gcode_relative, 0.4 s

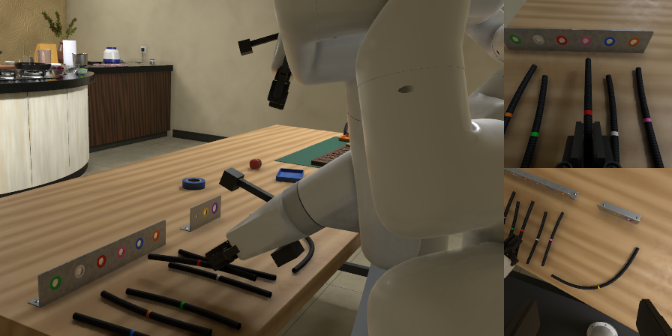R 371 -277 1102, 18 27 -95, 23 -95 -23, 89. L 362 20 887, 78 -10 -61, -13 -99 0, 8. Camera 92 749 1214, 29 -93 -23, -95 -31 5

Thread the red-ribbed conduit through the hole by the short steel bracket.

T2 G91 G1 X-0.9 Y-16.1 Z1.1 A0.1 B-0.4 C0.0 S0.2
